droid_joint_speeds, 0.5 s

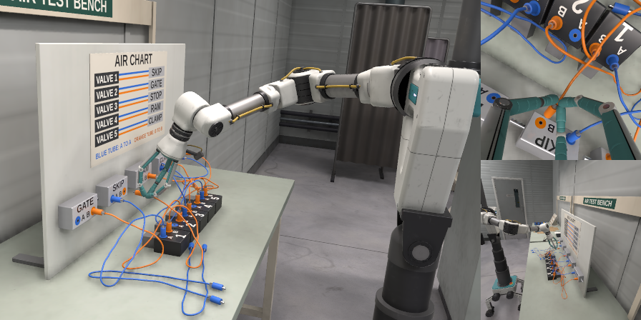R joints 82 46 -100 100 58 -63 -27, 706 -223 143, 42 0 -91, -2 100 -1, 2, tips 0 -11 199, 1 2 199, -8 5 198. Torso joints 485. Base. Camera 183 948 607, 21 -94 -26, -97 -23 7

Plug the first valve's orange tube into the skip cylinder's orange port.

[0.06, -0.13, -0.02, -0.25, 0.21, 0.01, -0.20, 1.00, 0.000, 0.000, 0.000, 0.000, 0.000, 0.000, 0.000, 0.000, 0.000, 0.001, 0.000, 0.000, 0.000]
